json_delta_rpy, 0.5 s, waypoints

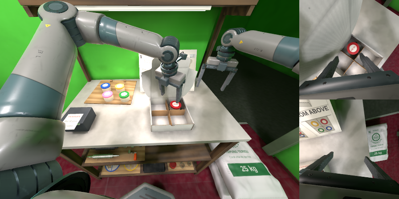R 737 -166 947, 0 0 -100, 0 -100 0, 128. L 570 50 943, 24 -11 -97, -41 -91 0, 86. Base. Camera 136 25 1294, 71 23 -66, 31 -95 0

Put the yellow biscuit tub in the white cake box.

{"right": {"position": {"x": -0.1, "y": 1.0, "z": 0.4}, "rotation": {"roll": -0.1, "pitch": -0.1, "yaw": 0.0}}, "left": {"position": {"x": -63.7, "y": 127.7, "z": -4.9}, "rotation": {"roll": 0.1, "pitch": 0.3, "yaw": 0.0}}, "base": {"forward": 0.1, "left": 0.1, "turn_left": 0.0}}
